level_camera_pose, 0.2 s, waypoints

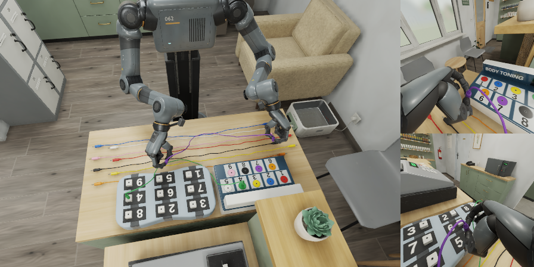R -115 779 362, 33 88 -34, -70 -2 -71, 0, tips 16 35 107, 25 57 109, 6 45 64, -14 43 56. L 337 789 481, -20 89 -42, -89 2 46, 0, tips 16 -34 107, 25 -57 109, 6 -45 63, -14 -43 57. Base. Camera 945, 2 84 54, 100 -3 0
R471695340533588466430498429000t500500500i500500500m500500500r500500500 L584697370480589458411502546000t500500500i500500500m500500500r500500500 B500500500

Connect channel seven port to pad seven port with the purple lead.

R481695333545580460426507433000t505517492i498483489 L580697361471580448409493540000t505482491i499518488r500501500
